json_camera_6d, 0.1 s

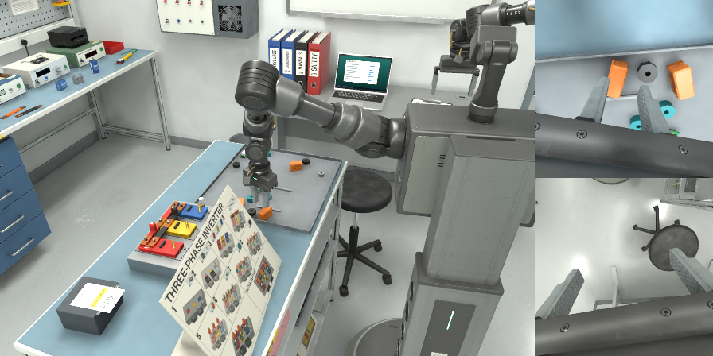R 642 -302 1474, 3 83 55, -98 -9 19, 110. L -22 80 1434, 3 84 55, -78 -33 54, 37. Base. Camera 928, -3 -83 -55
{"right": {"position": [0.642, -0.302, 1.474], "rotation": [-0.210, 0.544, -0.812, -0.977, -0.092, 0.191], "gripper": 0.110}, "left": {"position": [-0.022, 0.080, 1.434], "rotation": [-0.627, 0.440, -0.642, -0.778, -0.327, 0.536], "gripper": 0.037}, "base": [0.000, 0.000, 0.000]}

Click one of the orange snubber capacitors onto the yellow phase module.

{"right": {"position": [0.642, -0.302, 1.474], "rotation": [-0.210, 0.544, -0.812, -0.977, -0.092, 0.191], "gripper": 0.110}, "left": {"position": [-0.008, 0.085, 1.435], "rotation": [-0.661, 0.426, -0.618, -0.750, -0.346, 0.564], "gripper": 0.037}, "base": [0.000, 0.000, 0.000]}
